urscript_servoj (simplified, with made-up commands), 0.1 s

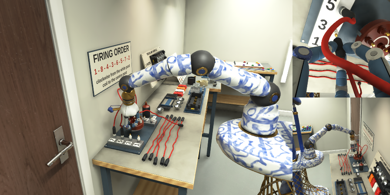R joints -33 58 -36 65 20 61 96, 654 105 121, 9 -21 -97, -4 -98 21, 10, tips 0 -16 147, 10 6 146, -10 6 147. Torso joints 579. Base. Camera 271 894 623, 32 -87 -37, -94 -34 -3
servoj([-0.5847, 1.0199, -0.6261, 1.1378, 0.3406, 1.0670, 1.6693])
rq_move(237)
set_thumb([0.000, -0.016, 0.147])
set_index([0.010, 0.006, 0.146])
set_middle([-0.010, 0.006, 0.147])
set_torso([0.579])
set_base([0.000, 0.000, 0.0000])

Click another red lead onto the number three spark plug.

servoj([-0.5796, 1.0277, -0.6231, 1.1287, 0.3437, 1.0665, 1.6684])
rq_move(195)
set_thumb([0.000, 0.015, 0.126])
set_index([-0.025, -0.014, 0.114])
set_middle([0.027, -0.016, 0.112])
set_base([0.000, 0.000, -0.0004])
